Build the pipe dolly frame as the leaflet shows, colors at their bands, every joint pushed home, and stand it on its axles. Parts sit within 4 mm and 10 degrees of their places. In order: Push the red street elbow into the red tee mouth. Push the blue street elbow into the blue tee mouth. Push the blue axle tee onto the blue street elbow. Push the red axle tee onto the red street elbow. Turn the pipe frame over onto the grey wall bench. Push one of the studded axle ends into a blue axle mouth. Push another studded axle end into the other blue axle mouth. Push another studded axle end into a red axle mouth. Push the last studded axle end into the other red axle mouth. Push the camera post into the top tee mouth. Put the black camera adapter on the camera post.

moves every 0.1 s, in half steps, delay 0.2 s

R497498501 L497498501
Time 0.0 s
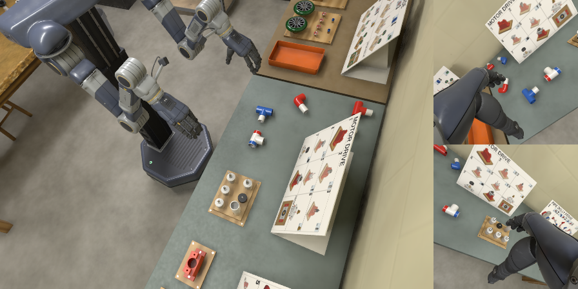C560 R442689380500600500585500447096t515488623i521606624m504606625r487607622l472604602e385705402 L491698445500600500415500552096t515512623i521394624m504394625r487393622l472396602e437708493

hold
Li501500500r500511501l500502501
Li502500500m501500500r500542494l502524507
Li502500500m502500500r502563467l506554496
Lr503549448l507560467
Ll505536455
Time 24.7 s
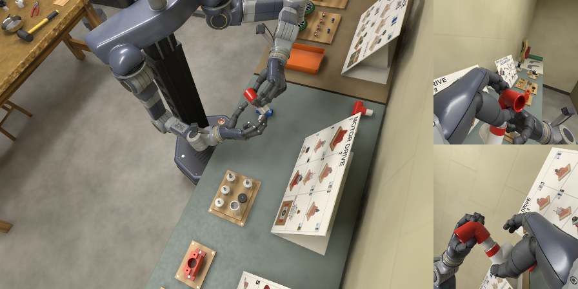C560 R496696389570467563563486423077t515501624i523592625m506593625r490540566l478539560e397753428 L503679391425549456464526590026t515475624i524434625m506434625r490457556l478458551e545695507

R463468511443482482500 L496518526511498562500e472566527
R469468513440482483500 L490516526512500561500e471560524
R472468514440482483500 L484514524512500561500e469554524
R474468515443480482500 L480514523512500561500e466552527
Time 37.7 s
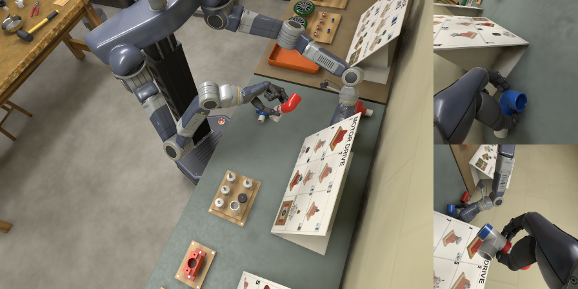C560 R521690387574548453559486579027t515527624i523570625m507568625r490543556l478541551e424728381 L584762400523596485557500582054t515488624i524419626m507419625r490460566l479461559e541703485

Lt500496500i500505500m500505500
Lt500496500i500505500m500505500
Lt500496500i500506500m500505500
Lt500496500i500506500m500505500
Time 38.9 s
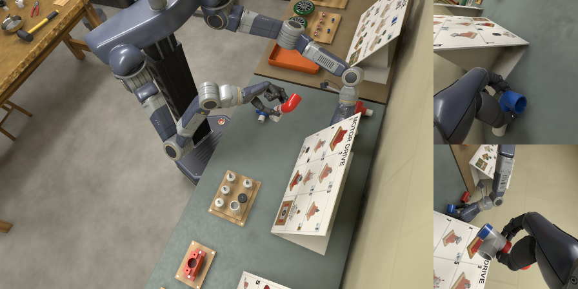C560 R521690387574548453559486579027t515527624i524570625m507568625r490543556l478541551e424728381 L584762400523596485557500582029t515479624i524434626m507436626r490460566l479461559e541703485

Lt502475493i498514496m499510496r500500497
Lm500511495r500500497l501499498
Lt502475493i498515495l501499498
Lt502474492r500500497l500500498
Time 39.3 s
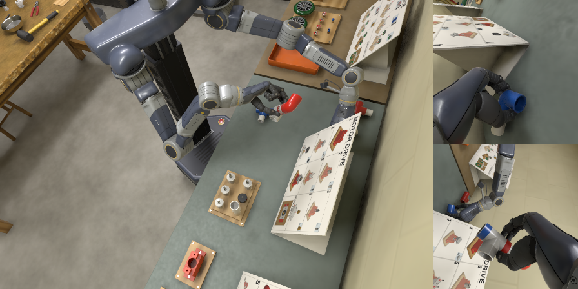C560 R521690387574548453559486579027t515527624i524570625m507568625r490543556l478541551e424728381 L584762400523596485557500582026t515477624i524435626m506436625r490460562l479461556e541703485

Lt502473492m499511495l500500498
Li497515495r500499497l500500498
L497486501t502472491m499512495l500499498
L497466501
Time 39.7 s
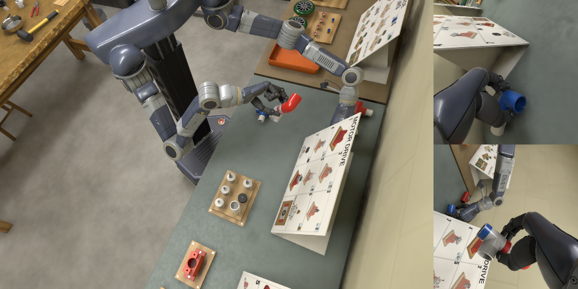C560 R521690387574548453559486579027t515527624i524570625m507568625r490543556l478541551e424728381 L584762400523596485557500582026t515477624i524436626m506436625r490460559l479460553e541703485

L485450508501502496500t503472491r499499499l500499499e510478528
L462440521499508489500e517482558
L444448537499514483500e510494581
L428470546498522474500t503471491i497516495r500499499l500499499e501508589
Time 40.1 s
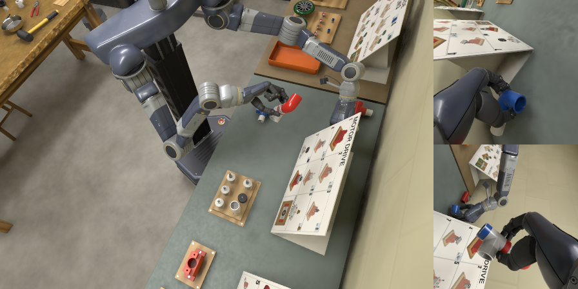C560 R521691387574548453559485579027t515527624i524570625m507568625r490543556l478541551e424728381 L581753402526595484559497581026t515476624i524436626m505436625r490459557l478459552e543700493

L417490549497526470500t503467489i497518494m500514494e493514588
L407492548497530463500i497519493r500499499e488508582
L396486542497538457500e487500574
L390476530498542453500
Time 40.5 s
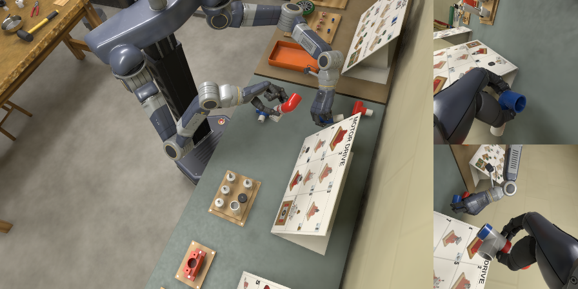C560 R521690387574548453559486579027t515527624i524570625m507568625r490543556l478541551e424728381 L565748412544586476571483569026t515476624i523435626m506436625r490458556l478458551e542702514

L391468518498540453500
L395462506496540453500
L400456497496542453500
L399450488498540453500
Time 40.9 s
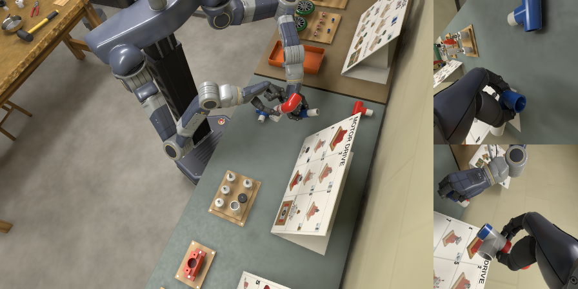C560 R521690387574548453559486579027t515527624i524570625m507568625r490543556l478541551e424728381 L542741416562565457577456546026t515476624i523435626m506436625r490457556l478458551e541699522

L398444484498538455500
L406440478498532461500
L421440477497526470500
L449448477498516480500
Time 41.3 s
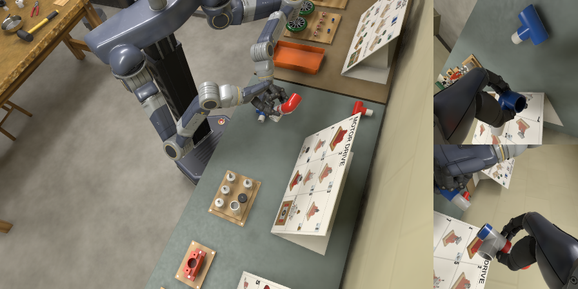C560 R521690387574548453559486579027t515527624i524570625m507568625r490543556l478541551e424728381 L521728411566542438569432526026t515476624i523435626m506436625r490457556l478458551e545691511

L480456479
L497472484
L499488496500500500500
hold
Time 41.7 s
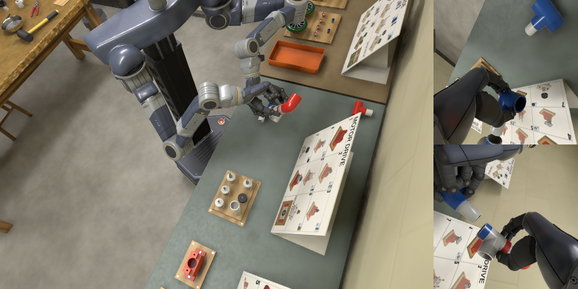C560 R521690387574548453559485579027t515527624i524570625m507568625r490543556l478541551e424728381 L515719407565536433564426522026t515476624i523435626m506436625r490457556l478458551e547685501

hold
hold
hold
Rt504531488m498483493 L500500500
hold
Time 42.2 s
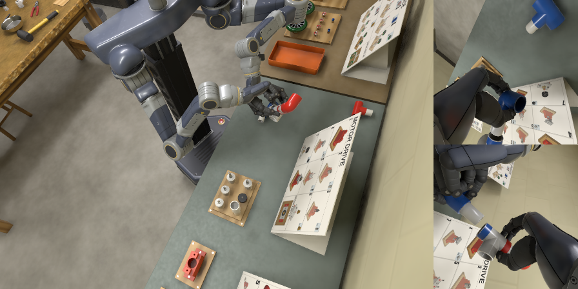C560 R521690387574548453559485579027t515527624i524570625m507568625r490543556l478541551e424728381 L515719407565536433564426522026t515476624i523435626m506436625r490457556l478458551e547685501

L499500502
L497500501e500494500
hold
hold
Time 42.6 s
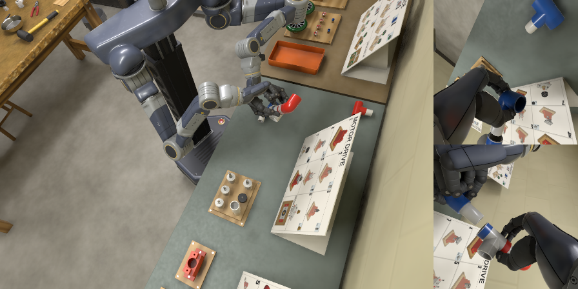C560 R521690387574548453559485579027t516527624i524570625m506567625r490543556l478541551e424728381 L515719407565536433564426522026t515476624i523435626m506436625r490457556l478458551e547685502

hold
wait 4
L499496491502496501500
L500494481504492501500
L501492484504494501500
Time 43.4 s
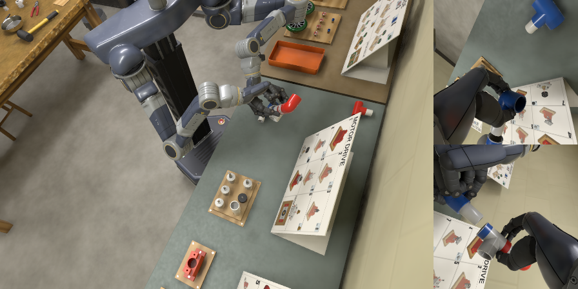C560 R521690387574548453559486579027t516527624i524570625m506567625r490543556l478541551e424728381 L515719406565537433564426522026t515476624i523435626m506436625r490457556l478458551e547684500

L501490492
L499488496
Rt502531488 L499488496
L502488494
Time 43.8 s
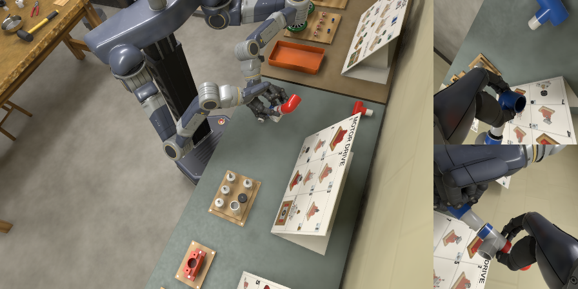C560 R521691387574548453559485579027t516527624i524570625m506567625r490543556l478541551e424728381 L516717403567539436564426522026t515476624i523435626m506436625r490457556l478458551e547682496

L502488494
hold
L498496499
hold
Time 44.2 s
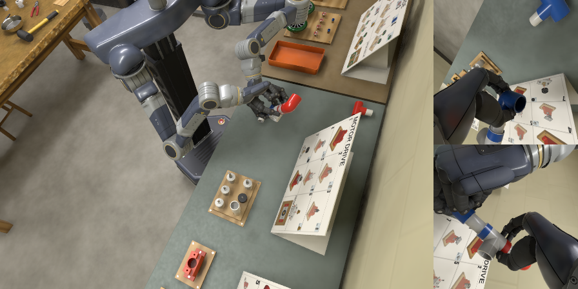C560 R521690387574548453559485579027t515527624i524570625m506567625r490543556l478541551e424728381 L516715402567538436564427522026t515476624i523435626m506436625r490457556l478458551e547681495

hold
L497494497497498501500
L498490493497496503500
L500488494
L500488494
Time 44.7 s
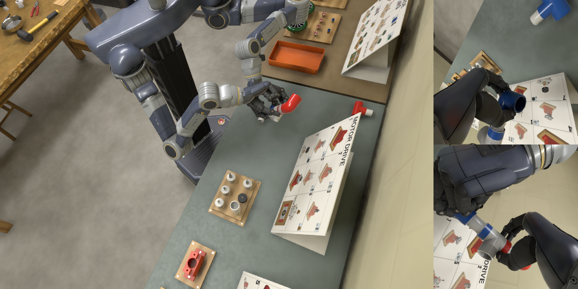C560 R521690387574548453559485579027t515527624i524570625m506567625r490543556l478541551e424728381 L516714401567538436564427524026t515476624i523435626m506436625r490457556l478458551e547681495

L500488494t502468489
L501488496
hold
hold
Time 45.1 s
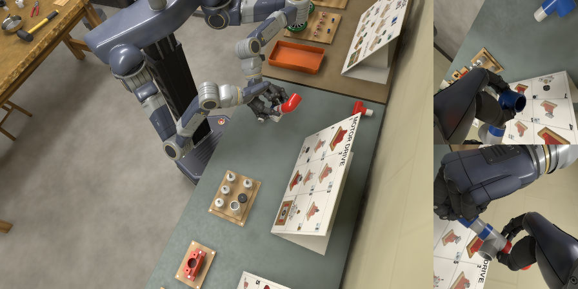C560 R521690387574547453560485579027t514527624i523570625m506568625r490543556l478541551e424728381 L517713400567539437565428524025t515476624i523435626m506436625r490457556l478458551e547680494

hold
L497500501
L496506505
R496504505500500500500 L496508507
R497500503 L496508507
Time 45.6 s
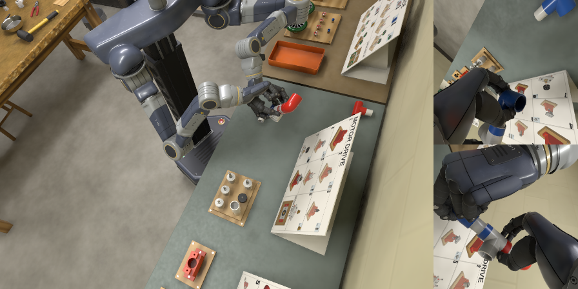C560 R521690387574547453560485579027t514527624i523570625m506568625r490543556l478541551e424728381 L517713400567539437565428524025t515475624i523435626m506436625r490457556l478458551e547681494

L496504505
hold
hold
Rt501516495i499492498m500491497
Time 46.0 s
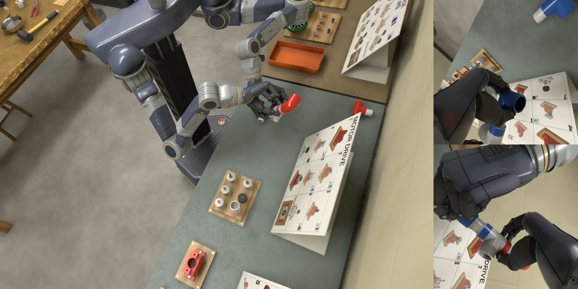C560 R521691387574548453560485579027t515527624i524570625m506567625r490543556l478541551e424729382 L516714401567538437565428525025t514476624i523435626m506436625r490457556l478458551e547681495

Rt499500500i499500500m500499500
Rt500499500i500502500m500501500
Rt499498500i500503500m500503500
Rt499497500i500504500m500504500
Rt499491500i500507500m500508500r500499502l500499501
Rt500489500i500509500m500510500r500499504l501497503
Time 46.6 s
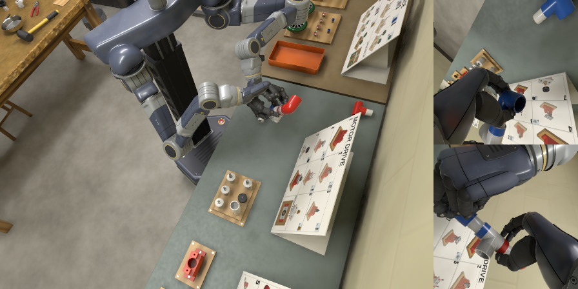C560 R521690387574547453560485579033t515523624i524572625m506570626r490543556l478541551e424728382 L516714401567539437565428525026t514476624i523435626m506436625r490457556l478458551e547682495

Rt500492500i500505500l501498505
Rr500499506
Rl500500502
Rr500499504l500500502
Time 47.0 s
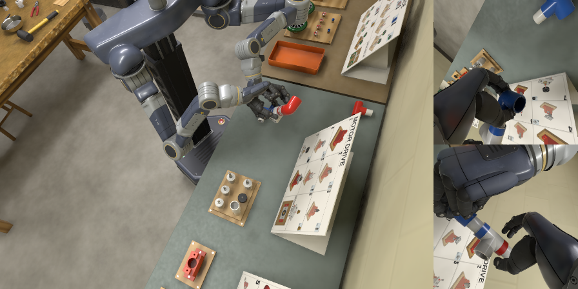C560 R521690387574547453560485579052t515513625i524581625m506580626r490541560l479539555e424728382 L516714401567539437565428524026t514476624i523435626m506436625r490457556l478458551e547681494

Rr500500502
Rt500501500r500500502l500500502
hold
Rl501500502
hold
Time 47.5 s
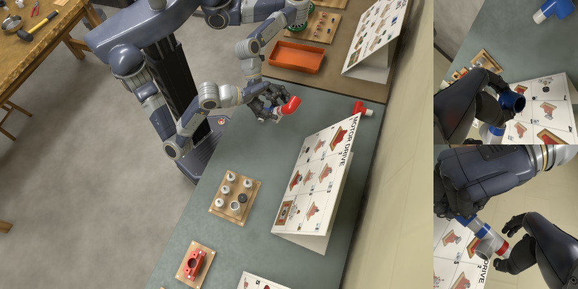C560 R521690387574547453560485579052t515513625i524580625m506580626r490540566l479539559e424729382 L516714401567539437565428524026t514476624i523435626m506436625r490457556l478458551e547681494

R489492507l500500501 Li498520492m500514494
R474480515
R449470509
R423466492
R404472467 L494488498499498504500t504472491i496518494m499513495r500499500
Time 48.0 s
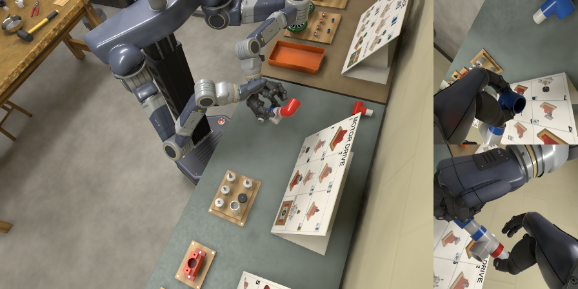C560 R515687389574547453560485579052t515513625i524580625m506581626r490540566l478539560e423728380 L516714401567539437565428524025t513476624i525436625m507435625r490457556l478458551e547681494

R398482438 L490468491500496513500t503478494i496515495m499510496
R401492424 L486446485505492525500t504478494
R409496423 L485432481507488538500t504476493m499511496
R427498434 L484422478507484551500e497480470
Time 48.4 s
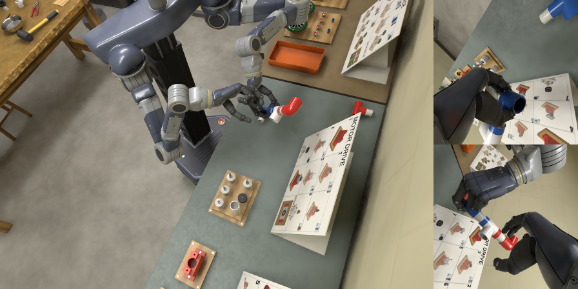C560 R494683377575547453560485579052t515513625i524580625m506581626r490540566l478539560e412729377 L515708399565547440571434526026t514476624i524436626m507435626r490457556l478458551e547679492

R448500452e480500498 L484420478507482557500t503473491i497518493m499512495e495482469
R469500471e480498491 L485422481508482559500t503469490i497519493m499514494
R487500489 L487424481510480560500t503468489i497520493
L490424480508480559500
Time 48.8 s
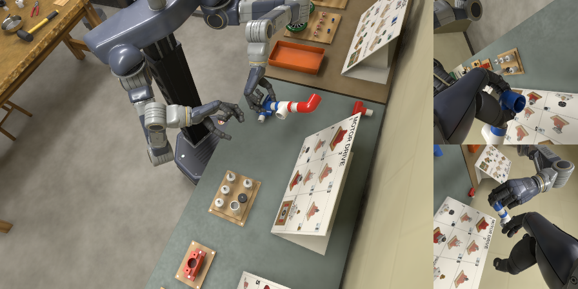C560 R482683366575547453559485579052t515513625i524580625m506581626r490540566l478539560e405730376 L511692395546574451588467533026t515476624i524436625m506436625r490457556l478458551e546676485

L488426479508480559500
L488426479509482557500e490492467
L488426479507484551500e490484472
L489434482506486542500e491484476
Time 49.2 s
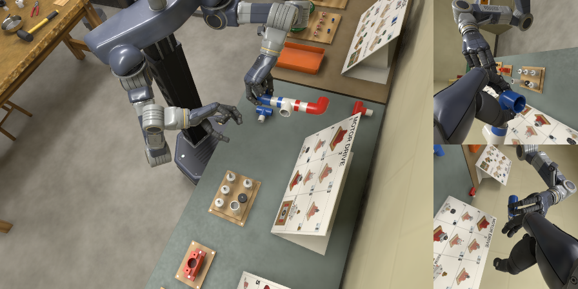C560 R482683366574547453560485579052t515513625i524580625m506581626r490540566l478539560e404730376 L507677390513592462589506545025t515476624i525436625m506436625r490457556l478458551e544675477

L490446486503490528500
L490464493501494517500
L494482498
hold
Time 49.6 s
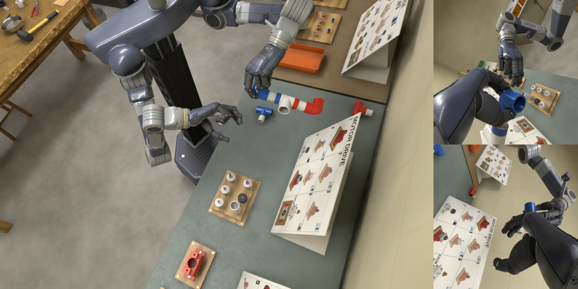C560 R482683366574547453560485579052t515513625i524580625m506581626r490540566l478539560e404730376 L504665387493594466581525553025t515476624i525436625m506436625r490457556l478458551e542672473

hold
hold
hold
hold
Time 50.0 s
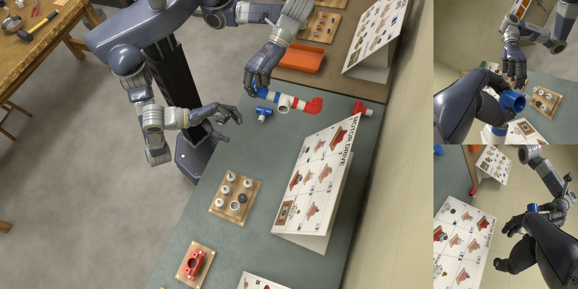C560 R482683366574547453560485579052t515513625i524580625m506581626r490540566l478539560e404730376 L504665387493594465581526553025t515476624i525436625m506436625r490457556l478458551e542672473

R499498502
L499498504
R499498504
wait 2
R505512518503500503500 Li495520492
R512526535504498508500
R518540554508498515500
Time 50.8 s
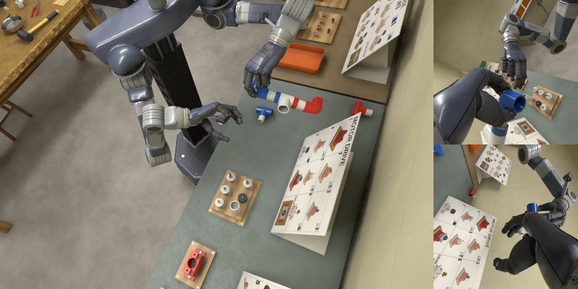C560 R482684367574548453560485579052t515513625i524580625m506581626r490540566l478539560e404730376 L504665387493594465581526553025t515476624i524436625m506436625r490457556l478458551e542672473

R524552571512496523500
R529562585514494528500
R532568590517494533500
R534568591519494538500
